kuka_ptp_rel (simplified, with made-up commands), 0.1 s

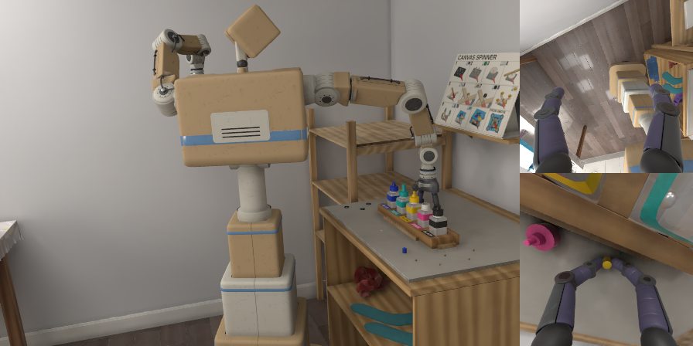R joints 39 84 -96 74 -34 9 45, 162 -645 29, 0 0 -100, 77 64 0, 10, tips 0 -13 147, 0 14 148. L joints 138 13 -142 72 -72 55 -135, 455 280 450, 0 0 -100, 0 -100 0, 126, tips 0 75 146, 0 -74 147. Torso joints 627. Base. Camera -1634 -292 679, 96 15 -24, 14 -99 -8

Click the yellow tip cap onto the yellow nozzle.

R: PTP_REL {A1 0.39, A2 0.78, A3 0.29, A4 0.89, A5 -0.66, A6 -0.22, A7 -0.12}
R: GRIP(0.0)
R: SET_thumb({thumb_x 0.0, thumb_y 3.8, thumb_z -2.0})
R: SET_index({index_x 0.0, index_y -5.7, index_z -2.1})
